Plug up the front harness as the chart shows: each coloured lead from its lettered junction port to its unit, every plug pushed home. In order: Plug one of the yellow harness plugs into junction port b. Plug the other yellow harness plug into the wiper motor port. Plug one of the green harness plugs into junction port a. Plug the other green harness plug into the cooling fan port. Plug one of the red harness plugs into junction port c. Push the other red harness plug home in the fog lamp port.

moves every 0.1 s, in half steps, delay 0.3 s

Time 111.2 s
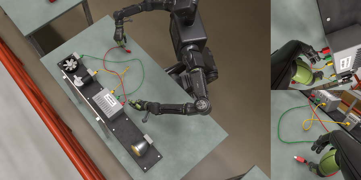C567 R470930529529594483466494406028t515525624i524568625m506569625r490540566l479539560e520905604 L481918405415506553492400498025t515473625i524433625m506433625r490460566l478461559e588858372

L535480514
L537478515
L532480513
L523486508
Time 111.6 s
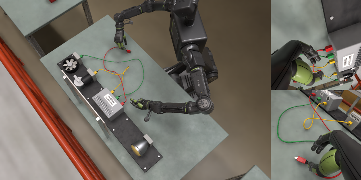C567 R470933528528594482466493406028t515525624i524568625m506569625r490540566l479539560e521906603 L484916406415506553492400498025t515473625i524433625m506433625r490460566l478461559e591854372

L511492505
hold
hold
R510516498
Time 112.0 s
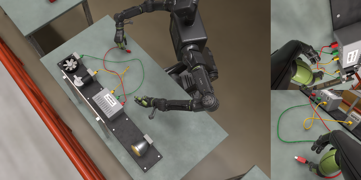C567 R470933528528594482466493406028t515525624i524568625m506569625r490540566l479539560e521906603 L491912408415506553492400498025t515473625i524433625m506433625r490460566l478461559e596847373

R516534494499500502500
R519542491
R519542491
R516536494
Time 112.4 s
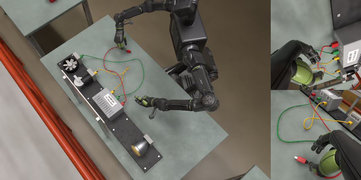C567 R470935528528594482466493406028t515525624i524568625m506569625r490540566l479539560e521907603 L491912408415506553492400498025t515473625i524433625m506433625r490460566l478461559e596847373

R511528496
R508518497
R505508498
R504502500
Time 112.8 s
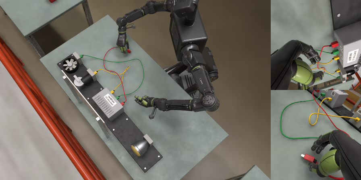C567 R474944525528594482466492406028t515525624i524568625m506569625r490540566l479539560e525910603 L491912408415506553492400498025t515473625i524433625m506433625r490460566l478461559e596847373

hold
hold
R501498503t500504500i500497500m500495500
hold
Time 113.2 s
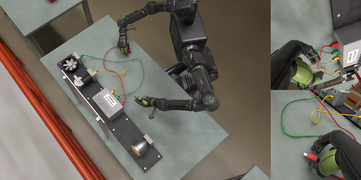C567 R475947525528594482466492406028t515525624i524568625m506569625r490540566l479539560e526911602 L491912408415506553492400498025t515473625i524433625m506433625r490460566l478461559e596847373

Ri500496500m500495500
Rt500503500i500496500m500495500
Rt500503500m500495500
Ri500496500m500495500
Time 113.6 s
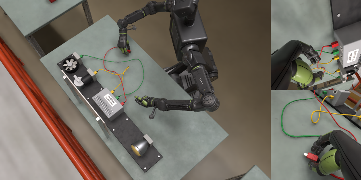C567 R475947525528594482466492406022t515528624i524566625m506564625r490540566l479539560e526911602 L491912408415506553492400498025t515473625i524433625m506433625r490460566l478461559e596847373

Rt500503500i500496500m500495500
Rt500503501m500495500
Rt500498500i500496500m500500499
Rt500498500i500496500m500501499
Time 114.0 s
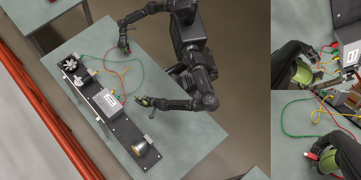C567 R475947525528594482466492406015t515531624i524561625m506559626r490540566l479539560e526911602 L491912408415506553492400498025t515473625i524433625m506433625r490460566l478461559e596847373

Ri500496500
Ri499495500
Rt500502500i499498500
Rt501513497i498496498m500495498r500500499l500500499
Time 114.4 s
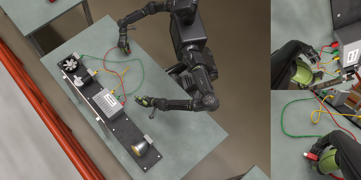C567 R475947525528594482466492406013t515529624i524557625m506558625r490540566l479539560e526911602 L491912408415506553492400498025t515473625i524433625m506433625r490460566l478461559e596847373

Rt502524492i498491496m499490496r500500497l501500497
Rt504530487i497486493m499487493
Rt504528488r500500497l501501497
Ri497484493m499486493r500500497l501500497
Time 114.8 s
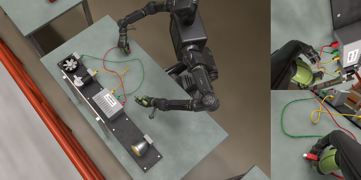C567 R475947525528594482466492406010t515531624i523556625m506558625r490540565l479539559e526911602 L491912408415506553492400498025t515473625i524433625m506433625r490460566l478461559e596847373

Rr500500497
Rr500500497l500500498
hold
Rt503522492i496489495m500490495r500500498l500500499
